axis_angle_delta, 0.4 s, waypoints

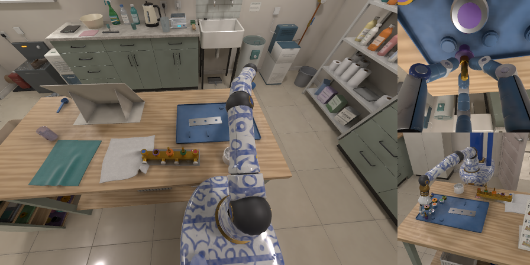R 736 -175 937, 24 -6 -97, 64 76 11, 18, tips 0 -17 147, 15 9 147, -15 9 147. Base. Head -4 54. Camera 13 146 1587, 59 -4 -81, -7 -100 0

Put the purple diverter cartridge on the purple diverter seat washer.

rotation: -0.12 -0.99 -0.05 0.5; gripper: 0.0; thumb: 0.0 0.8 0.0; index: -0.7 -0.4 0.0; middle: 0.8 -0.5 0.0
base: 0.0 0.0 0.0
